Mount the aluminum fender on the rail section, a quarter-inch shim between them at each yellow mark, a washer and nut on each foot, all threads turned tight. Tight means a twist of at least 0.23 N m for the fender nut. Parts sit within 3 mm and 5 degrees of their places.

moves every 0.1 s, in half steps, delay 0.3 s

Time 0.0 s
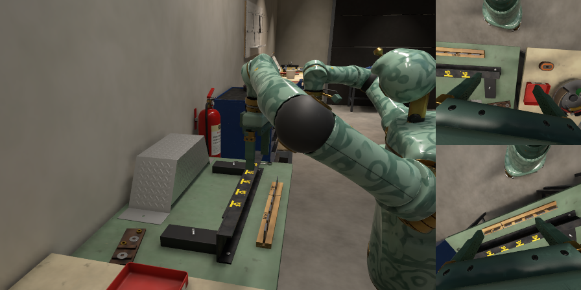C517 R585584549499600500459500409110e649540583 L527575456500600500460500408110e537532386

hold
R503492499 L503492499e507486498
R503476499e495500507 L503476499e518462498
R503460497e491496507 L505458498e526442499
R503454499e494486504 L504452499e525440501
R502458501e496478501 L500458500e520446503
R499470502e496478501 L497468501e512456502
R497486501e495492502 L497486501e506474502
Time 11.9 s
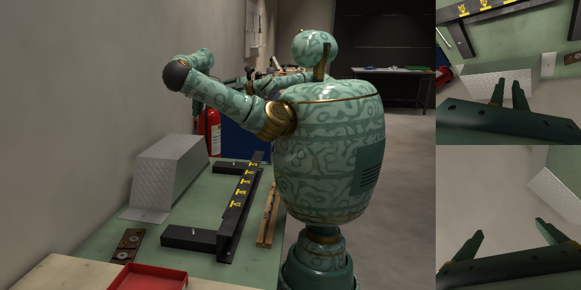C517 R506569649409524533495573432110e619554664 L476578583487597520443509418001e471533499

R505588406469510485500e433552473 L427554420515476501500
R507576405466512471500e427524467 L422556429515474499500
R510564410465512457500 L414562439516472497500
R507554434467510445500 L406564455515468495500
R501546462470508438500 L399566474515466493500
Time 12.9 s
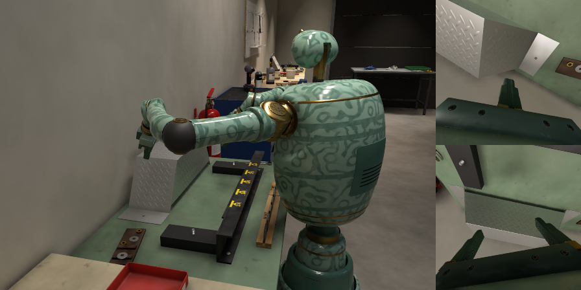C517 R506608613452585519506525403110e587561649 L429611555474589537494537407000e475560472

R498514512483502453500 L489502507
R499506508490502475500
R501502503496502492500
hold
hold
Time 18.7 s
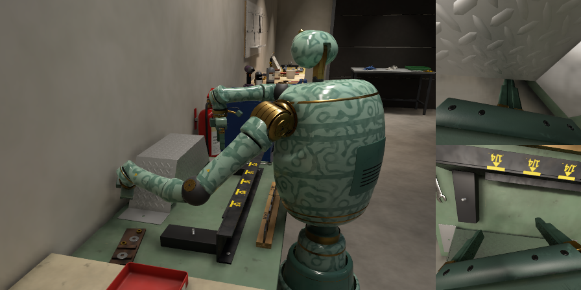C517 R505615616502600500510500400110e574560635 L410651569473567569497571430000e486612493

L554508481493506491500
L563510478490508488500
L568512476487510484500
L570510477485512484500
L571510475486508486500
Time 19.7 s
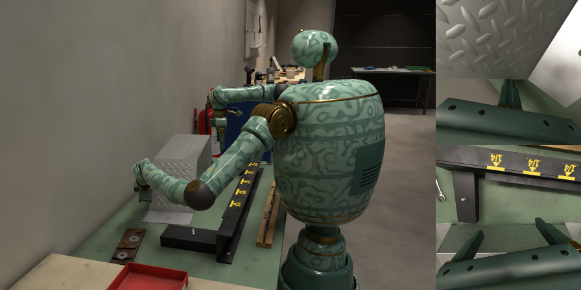C517 R505615616502600500510500400110e574560635 L434654559487580558502559419000e491607474

L554502479496492494500
L547498481497492497500
L540500485496492499500
L535500485496492499500
L531500486498492499500
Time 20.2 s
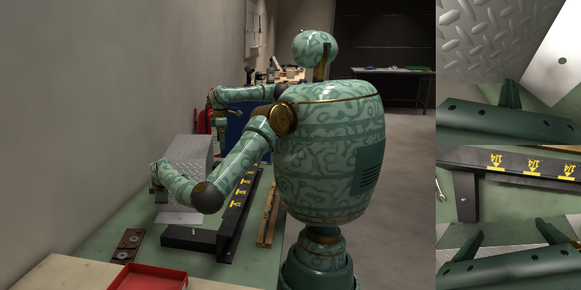C517 R505614616502600500510500400110e574560635 L448654554485583554510555417000e497604464

L524498487498492499500
L501492492
L479484494
L473474492
L476468491e488484498
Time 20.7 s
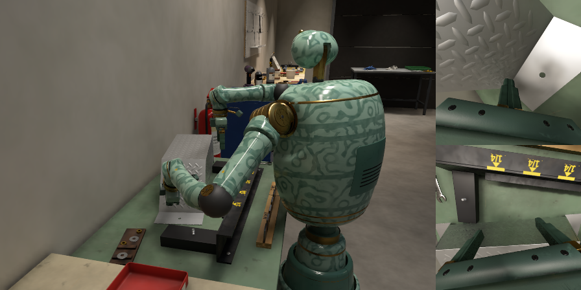C517 R505614616502600500510500400110e574560635 L454653551482584551516554417000e500603460

L488476493
hold
L500500500
hold
L499500502500502500500
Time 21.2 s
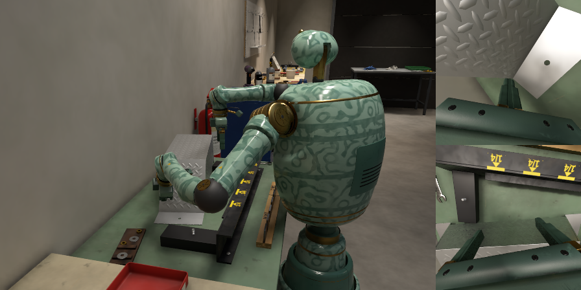C517 R505614616502600500510500400110e574560635 L449648549482584551516553417000e498600460

L490498511501512496500
L478498520503524491500
L471496526506530489500
L473494526508532490500
L473492526510532489500
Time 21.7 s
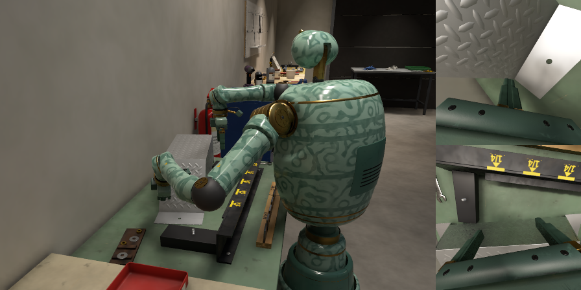C517 R505614616502600500510500400110e574560635 L447648552490584553510554416000e493598463

L475494527510530489500
L483504530510528491500
L495514532507526492500
L506524530503522491500
L514526526501516492500
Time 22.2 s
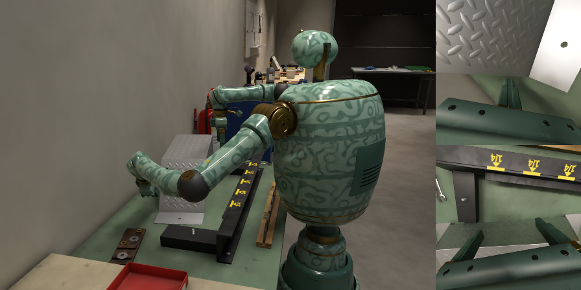C517 R505615616502600500510500400110e574560635 L440648559514579559492560421000e484600476

L518524520499510496500
L521518512499506497500
L521508501501502498500
L530506494501498498500
L538504488500494500500
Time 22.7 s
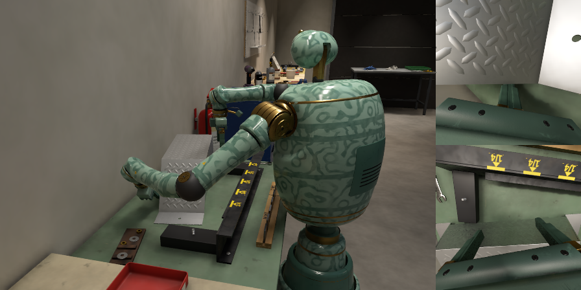C517 R505614616502600500510500400110e574560635 L443654565527577557486562423000e482605486

L542502485500492500500
L544500484498490499500
L544500484498490499500
L542500485500492500500
L539500487500492500500e525498467
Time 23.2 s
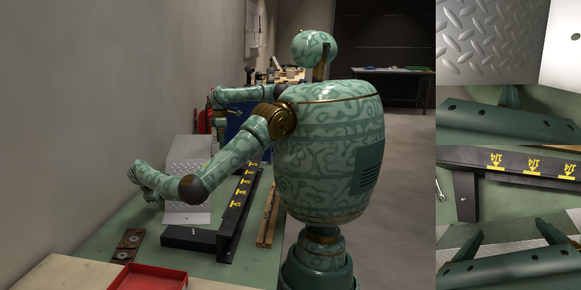C517 R505615616502600500510500400110e574560635 L450654562524577559491562422000e486604477

L536500488500492500500
L531498490500494500500
L505490491
L477478492
L461460490
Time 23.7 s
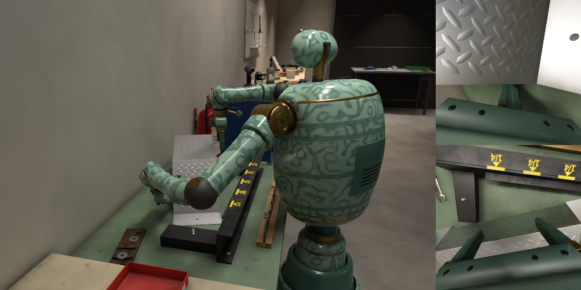C517 R505615616502600500510500400110e574559635 L457655559519577561497563422000e492603469

L464454489
L479468492
L494486498
hold
hold
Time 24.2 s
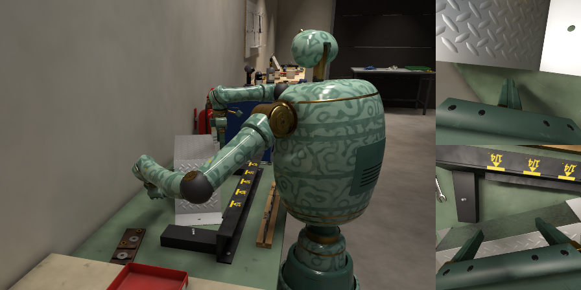C517 R505615616502600500510500400110e574559635 L450646556519577561497563422000e488597469

R496508524500498500500 L500488523485496501540
R492516546 L497476548468492499540e454482551
R495514537500498500500 L493466566458490499540e449504588
R497506514 L490460573452488502540e455526622
L491454584454488504540e457516646
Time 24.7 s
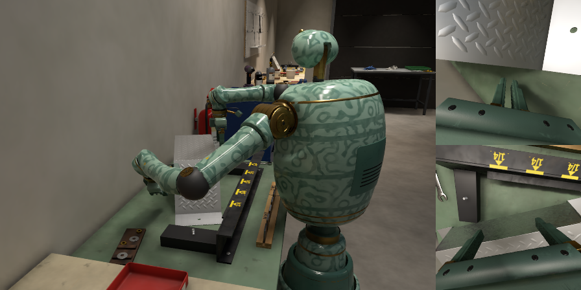C517 R504616621502600500510500401110e574561635 L450644561517583552500553415040e482595474

L492452597456488503530e459490660
L493456606463490503500e470472664
L495460613471494502500
R503498499 L499468614479498499500
L501474613486498497500
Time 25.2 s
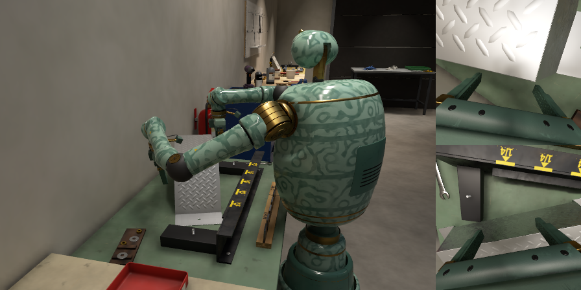C517 R503617622502600500511500401110e574562635 L448634585513598516510515402110e472595513

L501478607491500497500
L503482586492500497500
L504488555496500499500
L501496522
hold
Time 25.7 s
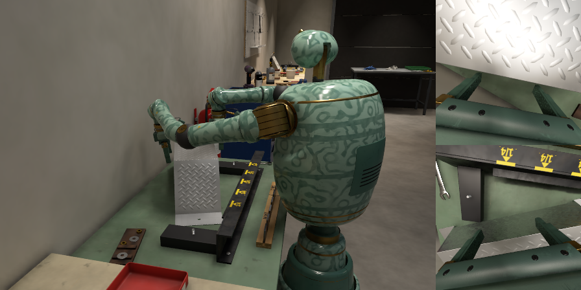C517 R504617623502600500511500401110e574562635 L447627613516599502511500401110e479580553

hold
hold
hold
R501522498 L509506499501500496500
R496544499 L515514499501500492500
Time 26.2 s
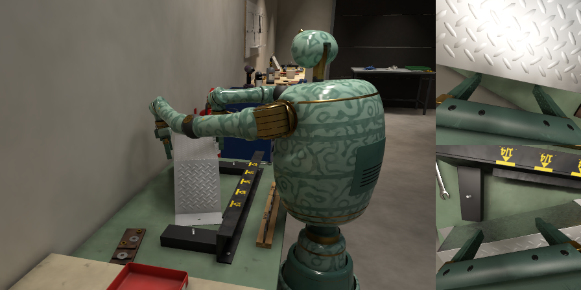C517 R504617622502600500511500401110e574562635 L447627616516599501511500401110e481578557

R490548498 L516516502502500490500
R486538497 L516514502502500490500
R485520495 L515508499
R488504498 L513502498
R491498497 L515500501
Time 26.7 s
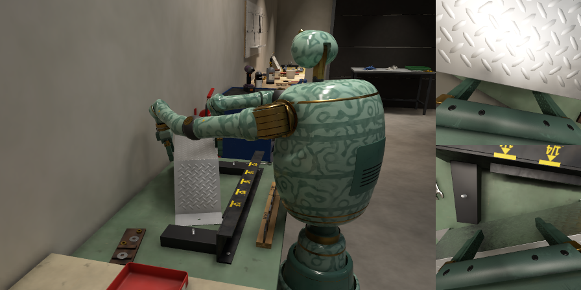C517 R502626622502600500511500401110e572568633 L451630616522598502511500401110e482579557

R488498498 L520500503
hold
hold
hold
R488492498 L521492508
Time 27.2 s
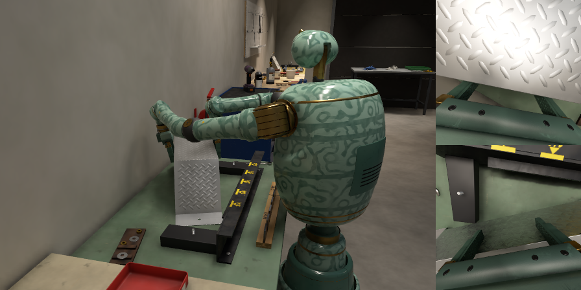C517 R500627622501600500511500401110e571568631 L451630616521598502512500401110e481581555

R488482498 L521484508
R488470498 L521470508
R491458495 L523458508
R493456495 L524456509
R491462495 L524462509
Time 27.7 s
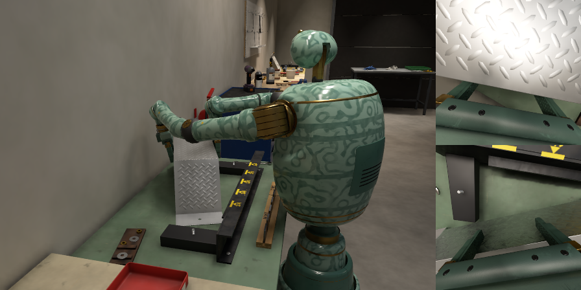C517 R500626622502600500512499401110e571567631 L450629615521598502513499401110e480581555

L522474510
hold
hold
hold
R495462490502504501500 L527462508502508494500
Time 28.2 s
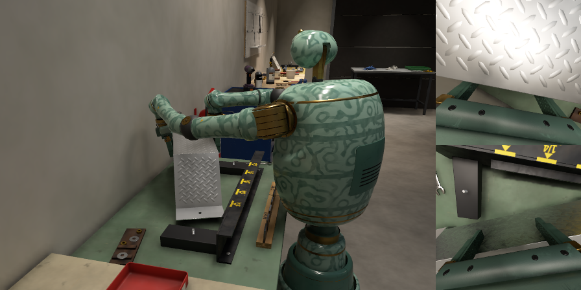C517 R500621622502600500512499401110e571565631 L450624615520598502513499401110e480578555

R500438483502506501500 L528438504504510495500
R505428474502510501500 L535424498503512497500
R512436462502512501500 L538430488503514497500
R519452449503514499500 L545448480504516495500e475488459
R525468439503516499500 L551468470506516496500e466494441
R527482431501516498500 L556482463504516495500e468496435
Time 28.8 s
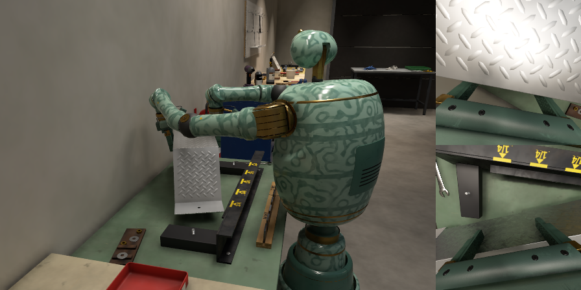C517 R502611619501600500509500400110e573558633 L452614613520598500509498400110e477575552

R528488429501516498500 L559486460502516494500e474494442
R527490431500516500500 L561488461503516492500e478492443
R526490435500514500500 L564490459503516492500
R526490435499514497500 L564490459503516492500
R524492434499514497500 L564490458503516492500
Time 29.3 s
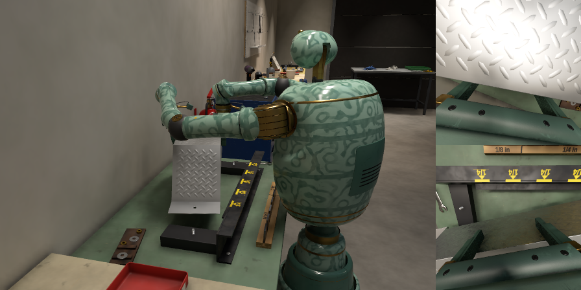C517 R510607602501600501495501400110e574552634 L460610603519598498496499400110e469574536

R522492434500514500500 L563490457503516492500
R521492437500514500500 L565490456501516492500
R521494444498512499500 L564494459500514494500
R517500453498512499500 L562498463501512492500e498510470
R510506467500508500500 L555504473501510492500
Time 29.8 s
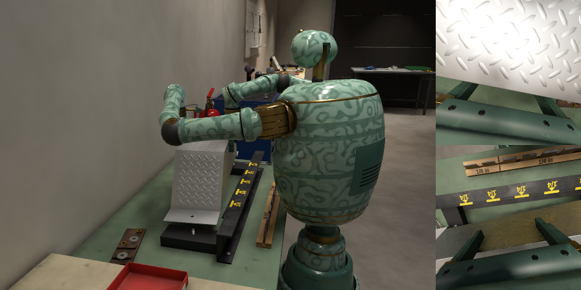C517 R519607583501600501482502402110e572546630 L470610591519598496483500402110e466574523

R502508482 L547508481
R495504496499502502500 L538504488
hold
R486490508 L528488500
hold
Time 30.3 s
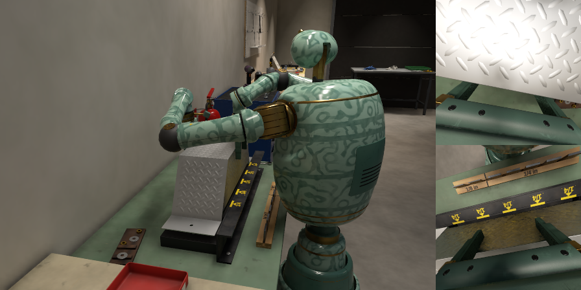C517 R526611572502600501475501403110e570545627 L477614584518598495475500403110e466577517

hold
R486492510500500500500 L528490500
R486494510500498500500 L528492500500500494500
R486496510 L528494500
R486498510 L528498500
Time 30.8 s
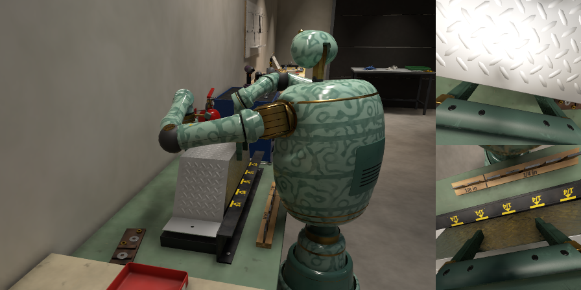C517 R526611572502600501475501403110e571545627 L478614583518598494475499403110e466577517

R486502510499500502500 L528500500
R484504509 L528504500
R484506509 L527506501
R485508507 L528506500
R485508507 L528506500
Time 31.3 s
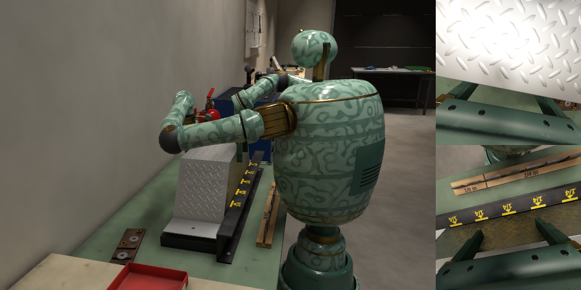C517 R526613572501600500475500403110e570547627 L478616583518598494476499403110e467579517

R484506509 L525506501
R484500509
L526494499
hold
hold
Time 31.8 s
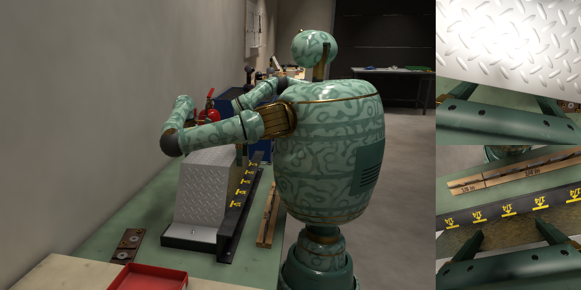C517 R526617572501600500475501403110e570549627 L477620584518598494476499403110e467581516

R492496505500500500460 L517494500500502494460
R499498502500500500460 L506496500500502494460
R509500499500500500460 L497498501502502494460
R518494496498500499483 L485494499
R522468493 L476468502
R513438500502502501500 L475442504502504501500
R489420524509510510500e516444502 L469424485511522506500
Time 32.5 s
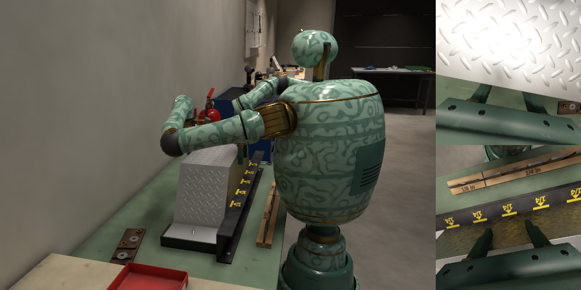C517 R527617572501600501475501403061e571549628 L477620584521598495475500403060e467581517

R465416549517520523500 L466420460520544509500
R454434579526534539500 L470438436529566515500
R455452594529544549500 L478458420533580521500
R463462572520546545500 L482468415533586527500
R474468537510542538500 L482470415530586530500
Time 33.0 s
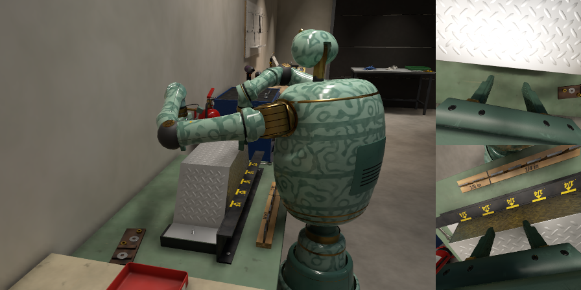C517 R524600579489599510465505407061e577533630 L469603579516599501454509412060e466573508

R484480513504528523500 L481472417524578532500
L484476428519566530500
L492484459510542519500
hold
L500500500499502502500
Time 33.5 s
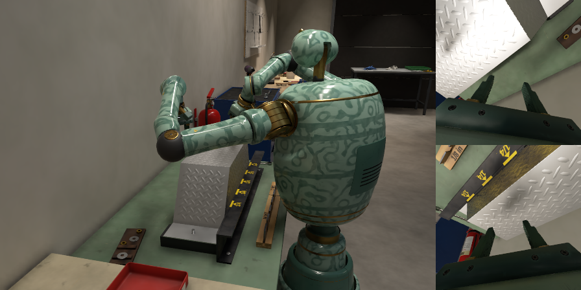C517 R517592592466589530434500425061e581524629 L463595557498597523404505471060e473571477

hold
hold
hold
hold
B498500502
